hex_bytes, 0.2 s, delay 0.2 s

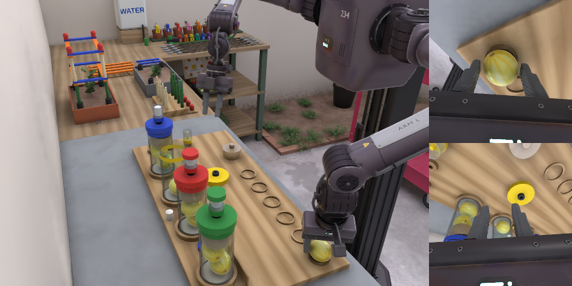R -14 526 1132, -13 95 -28, 92 1 -39, 33. L 255 676 669, 4 96 26, -99 0 14, 60. Base. Camera 727, 0 49 87, 100 1 0

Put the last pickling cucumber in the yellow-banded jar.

99C8FC9208027E07FEB338027FB7FC8057F680082A800800800
